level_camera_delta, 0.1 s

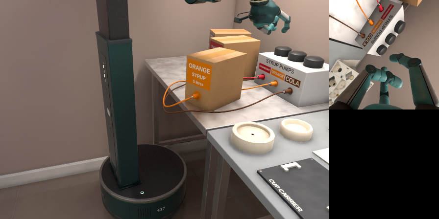R 406 174 970, 66 62 42, 52 -79 33, 35, tips 0 29 106, 21 12 152, -20 12 153. Base. Camera 1290, 0 45 89, 100 0 0

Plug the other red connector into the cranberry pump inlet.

done
